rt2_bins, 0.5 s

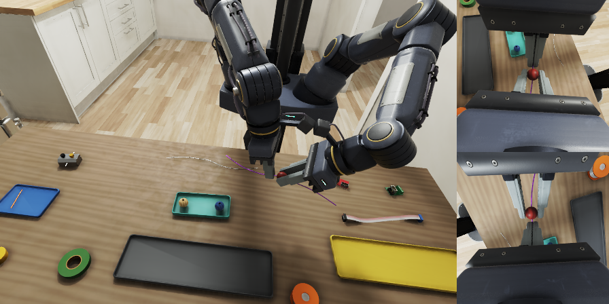R 585 2 132, 3 24 -97, 99 -12 0, 1. L 589 37 131, -12 -70 -71, -98 17 0, 23. Camera 1005 -27 570, -72 -13 -68, -21 98 4

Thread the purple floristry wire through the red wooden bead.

0 128 128 128 128 128 128 214 128 128 128 128 128 128 255
